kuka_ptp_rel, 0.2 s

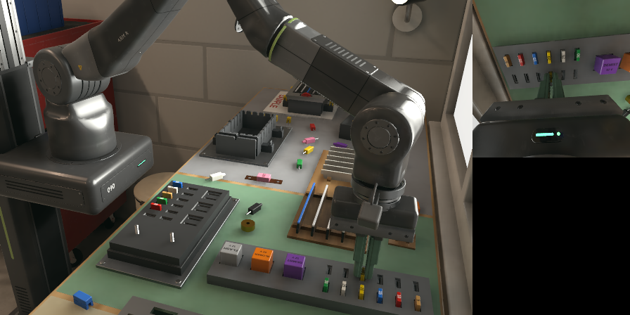R joints 13 65 49 0 66 75, 706 -214 34, 0 0 -100, -100 -4 0, 5. Torso joints 419. Base. Camera 697 -773 466, -29 85 -43, 95 33 0

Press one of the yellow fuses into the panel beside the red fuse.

GRIP(0.0)
